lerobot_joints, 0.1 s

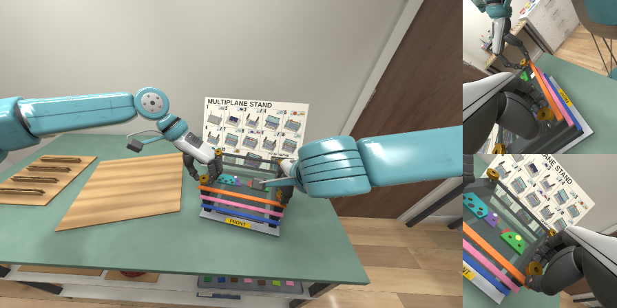R joints 110 34 -95 134 62 -95 107, 430 -106 171, 0 1 -100, 99 -14 0, 23, tips 16 27 124, 24 65 125, 6 65 125. L joints 110 42 -100 98 125 -60 -51, 469 107 171, 1 1 -100, 15 99 1, 22, tips 16 -29 125, 24 -66 125, 6 -66 125. Torso joints 262. Base. Head 4 39. Camera 170 7 508, 77 6 -63, 7 -100 0
{"right_j1.pos": 110.4, "right_j2.pos": 34.3, "right_j3.pos": -95.2, "right_j4.pos": 134.0, "right_j5.pos": 61.7, "right_j6.pos": -95.3, "right_j7.pos": 107.1, "right_grip.pos": 24, "right_thumb_x.pos": 15.8, "right_thumb_y.pos": 27.0, "right_thumb_z.pos": 124.3, "right_index_x.pos": 24.4, "right_index_y.pos": 64.6, "right_index_z.pos": 124.8, "right_middle_x.pos": 6.3, "right_middle_y.pos": 64.8, "right_middle_z.pos": 125.3, "left_j1.pos": 110.5, "left_j2.pos": 41.6, "left_j3.pos": -100.2, "left_j4.pos": 98.4, "left_j5.pos": 125.2, "left_j6.pos": -60.4, "left_j7.pos": -50.9, "left_grip.pos": 23, "left_thumb_x.pos": 16.1, "left_thumb_y.pos": -28.5, "left_thumb_z.pos": 124.6, "left_index_x.pos": 24.1, "left_index_y.pos": -65.6, "left_index_z.pos": 125.2, "left_middle_x.pos": 6.0, "left_middle_y.pos": -65.9, "left_middle_z.pos": 124.8, "t1.pos": 262.4, "forward.pos": 0.0, "left.pos": 0.0, "turn_left.pos": 0.0, "pan.pos": 4.1, "tilt.pos": 39.4}

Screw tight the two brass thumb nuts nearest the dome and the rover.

{"right_j1.pos": 117.7, "right_j2.pos": 24.0, "right_j3.pos": -101.2, "right_j4.pos": 126.5, "right_j5.pos": 74.7, "right_j6.pos": -102.8, "right_j7.pos": 133.0, "right_grip.pos": 8, "right_thumb_x.pos": 16.0, "right_thumb_y.pos": 39.9, "right_thumb_z.pos": 121.1, "right_index_x.pos": 23.3, "right_index_y.pos": 59.4, "right_index_z.pos": 123.3, "right_middle_x.pos": 6.1, "right_middle_y.pos": 59.8, "right_middle_z.pos": 123.8, "left_j1.pos": 107.4, "left_j2.pos": 33.3, "left_j3.pos": -96.6, "left_j4.pos": 85.1, "left_j5.pos": 132.3, "left_j6.pos": -78.4, "left_j7.pos": -76.7, "left_grip.pos": 8, "left_thumb_x.pos": 14.1, "left_thumb_y.pos": -39.5, "left_thumb_z.pos": 121.7, "left_index_x.pos": 23.4, "left_index_y.pos": -61.3, "left_index_z.pos": 124.1, "left_middle_x.pos": 5.9, "left_middle_y.pos": -60.9, "left_middle_z.pos": 123.0, "t1.pos": 259.5, "forward.pos": 0.0, "left.pos": 0.2, "turn_left.pos": 0.0, "pan.pos": 4.2, "tilt.pos": 39.4}
